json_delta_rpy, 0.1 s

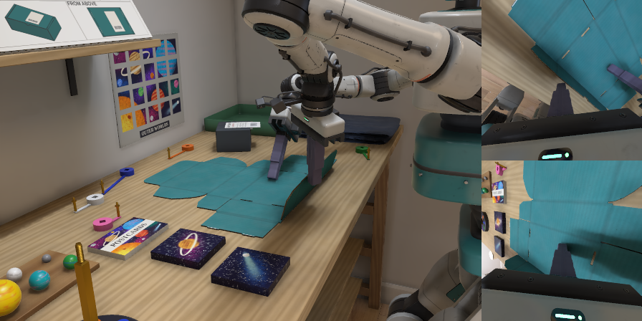R 483 -49 816, 2 59 -81, 1 -81 -59, 0. L 334 74 868, 9 -24 -97, 76 -62 22, 0. Base. Camera 65 983 1216, 42 -85 -31, -90 -43 -4

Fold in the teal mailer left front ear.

{"left": {"position": {"x": -3.3, "y": 11.9, "z": -1.8}, "rotation": {"roll": -1.8, "pitch": -2.0, "yaw": -6.1}}}
